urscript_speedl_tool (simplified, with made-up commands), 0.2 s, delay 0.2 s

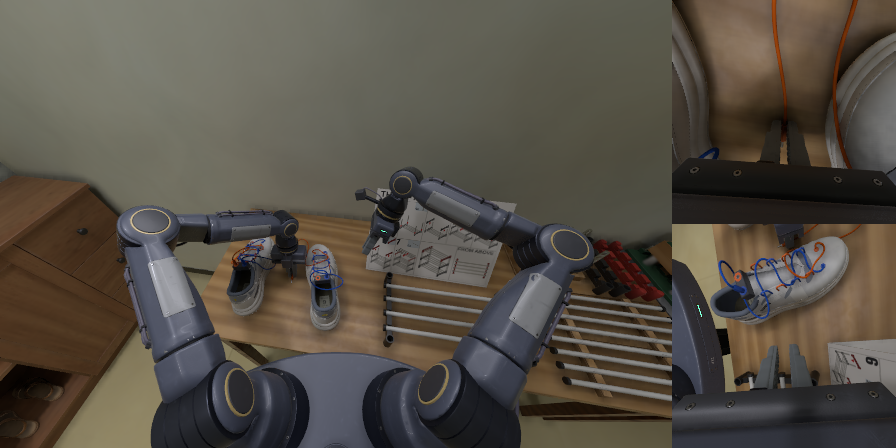R 90 541 379, -36 91 -22, 18 30 93, 13. L -157 724 398, 0 98 -20, 100 0 -4, 7. Base. Head 0 49. Camera 1538, 0 75 66, 100 0 0

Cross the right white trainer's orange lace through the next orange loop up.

right: speedl(in_tool([0.000, 0.000, 0.000, 0.00, 0.00, 0.00]), a=5)
right: rq_move(226)
left: speedl(in_tool([-0.006, 0.001, -0.020, -0.06, -0.04, -0.18]), a=5)
left: rq_move(255)
set_base([0.000, 0.000, 0.00])
set_head([0.00, 0.00])
